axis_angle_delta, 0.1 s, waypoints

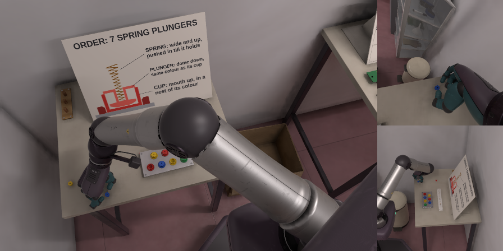R 253 515 14, 0 0 -100, -83 55 0, 12, tips 18 27 106, 17 66 108, 7 44 74, -10 41 66, -21 39 59. Base. Camera -7 271 898, 47 -3 -88, -10 -100 -2

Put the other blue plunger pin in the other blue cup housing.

position: -0.1 0.1 -0.4; rotation: 0.91 -0.13 -0.40 0.3; gripper: 1.3; thumb: 0.0 0.0 0.1; index: 0.0 0.1 0.0; middle: 0.0 0.0 -0.1; ring: 0.0 0.0 0.0; little: 0.0 0.0 0.0
base: 0.0 0.0 0.0
